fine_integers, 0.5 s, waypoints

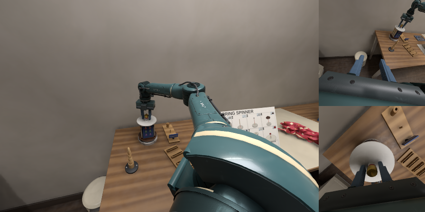R 498 -538 1043, 0 0 -100, -92 -39 0, 36. L 468 144 1200, 40 -72 -56, -87 -49 1, 45. Base. Head -56 26. Camera 81 -76 1436, 50 -74 -45, -83 -56 0
49840,-53784,104343,-26185,17358,-20,3626,46840,14391,120022,20934,-12127,11005,4493,0,0,0,-9734,4624

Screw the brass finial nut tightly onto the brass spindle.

49835,-53774,104336,-31388,1154,-3,3625,46847,14384,120027,20933,-12127,11006,4493,-14,-7,-1,-9730,4624
